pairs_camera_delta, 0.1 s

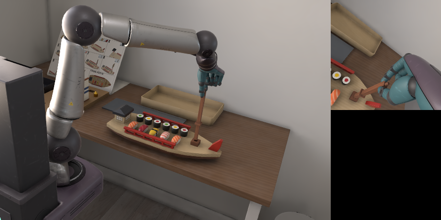R 136 -62 1150, -8 88 48, 46 -39 80, 1, tips 16 35 124, 17 57 126, 6 45 63, -10 43 56, -21 40 52. Base. Camera 721, 10 -88 -46

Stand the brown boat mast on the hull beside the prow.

position x=-1 y=+5 z=+3 rotation rx=+0.0 ry=+0.2 rz=-0.4 grip=-1 thumb thumb_x=+1 thumb_y=+11 thumb_z=-3 index index_x=+1 index_y=-10 index_z=-3 middle middle_x=+0 middle_y=+0 middle_z=+0 ring ring_x=+0 ring_y=+0 ring_z=+0 little little_x=+0 little_y=+1 little_z=+0 | base forward=+0 left=+0 turn_left=+0.0
